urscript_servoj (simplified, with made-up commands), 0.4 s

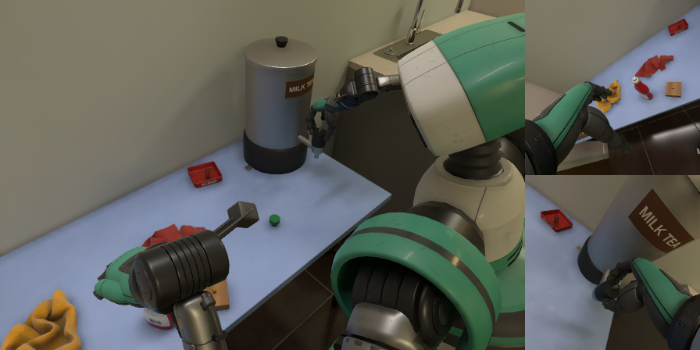R joints 114 82 -102 129 -123 69 -116, 503 -291 180, 0 0 -100, 98 -18 0, 34, tips 14 23 124, 25 71 125, 7 72 125, -9 41 57, -21 41 52. L joints -17 60 78 136 88 -102 18, 339 405 328, 0 0 -100, -100 0 0, 96, tips 15 12 123, 21 -106 124, 4 -106 125, -13 -107 122, -28 -104 102. Torso joints 150. Base. Camera 60 533 801, 47 -60 -65, -77 -64 3
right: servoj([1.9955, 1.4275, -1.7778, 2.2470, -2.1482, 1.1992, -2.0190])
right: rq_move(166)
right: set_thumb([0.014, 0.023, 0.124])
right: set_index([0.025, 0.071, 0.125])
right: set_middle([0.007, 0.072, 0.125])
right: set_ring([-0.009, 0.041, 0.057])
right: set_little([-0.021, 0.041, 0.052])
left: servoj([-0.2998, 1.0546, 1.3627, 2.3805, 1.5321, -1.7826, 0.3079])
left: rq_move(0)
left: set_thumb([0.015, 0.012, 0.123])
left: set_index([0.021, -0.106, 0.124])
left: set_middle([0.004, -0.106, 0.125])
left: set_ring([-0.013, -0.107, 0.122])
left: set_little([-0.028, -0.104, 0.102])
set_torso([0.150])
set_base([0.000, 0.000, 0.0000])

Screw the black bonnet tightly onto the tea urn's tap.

right: servoj([2.0978, 1.3215, -1.8757, 2.2472, -2.1924, 1.4110, -1.6505])
right: rq_move(207)
right: set_thumb([0.021, 0.061, 0.109])
right: set_index([0.022, 0.051, 0.119])
right: set_middle([0.005, 0.051, 0.118])
right: set_ring([-0.010, 0.042, 0.056])
left: servoj([-0.2938, 1.0633, 1.3706, 2.3775, 1.5404, -1.7891, 0.3132])
set_torso([0.147])
set_base([0.000, 0.000, -0.0001])
